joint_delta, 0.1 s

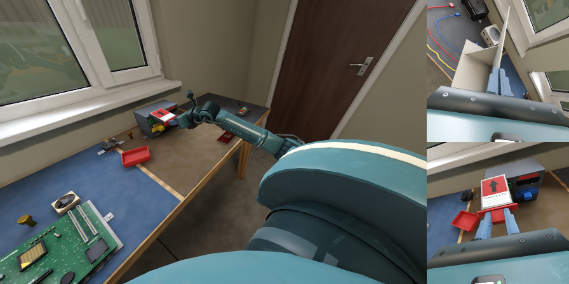R joints 36 53 -28 103 -133 46 17, 621 -299 147, 87 24 -43, 27 -96 -1, 27. L joints 72 131 -27 111 -70 80 56, 246 544 437, 71 27 -65, 66 -56 50, 2. Torso joints 323. Base. Head -42 38. Camera 95 -58 463, 59 -52 -62, -67 -75 0

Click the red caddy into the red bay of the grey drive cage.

R498500501501498496501474 L501500500499501500501498 B517470488
